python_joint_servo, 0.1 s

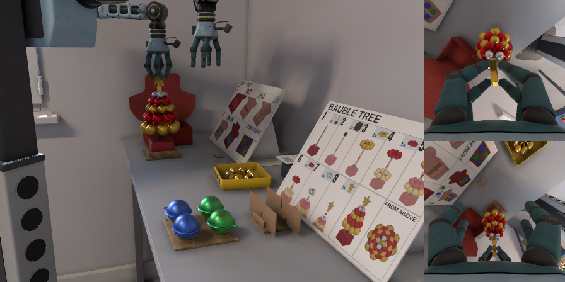R joints 96 51 -95 97 -86 89 41, 500 -233 1111, 0 0 -100, -100 -9 0, 100, tips 19 -58 131, 19 58 131, -19 58 131, -19 -58 131. L joints 87 5 -92 75 -92 87 -106, 483 -40 1062, 0 0 -100, -100 -8 0, 13, tips 19 13 129, 19 -16 131, -19 -13 130, -19 16 130. Torso joints 828. Base. Camera -596 -904 1168, 83 49 -25, 51 -86 0
right.servo_j([1.676, 0.889, -1.652, 1.692, -1.505, 1.561, 0.714])
right.gripper.move(0.100)
right.move_thumb(0.019, -0.058, 0.131)
right.move_index(0.019, 0.058, 0.131)
right.move_middle(-0.019, 0.058, 0.131)
right.move_ring(-0.019, -0.058, 0.131)
left.servo_j([1.524, 0.096, -1.612, 1.304, -1.610, 1.513, -1.853])
left.gripper.move(0.013)
left.move_thumb(0.019, 0.013, 0.129)
left.move_index(0.019, -0.016, 0.131)
left.move_middle(-0.019, -0.013, 0.130)
left.move_ring(-0.019, 0.016, 0.130)
torso.move(0.828)
base.move(0.000, 0.000, 0.000)

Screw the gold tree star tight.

right.move_ring(-0.019, -0.057, 0.131)
left.servo_j([1.543, 0.098, -1.595, 1.310, -1.595, 1.538, -1.666])
left.gripper.move(0.014)
left.move_thumb(0.019, 0.015, 0.130)
left.move_index(0.019, -0.016, 0.130)
left.move_middle(-0.019, -0.014, 0.130)
left.move_ring(-0.019, 0.017, 0.130)
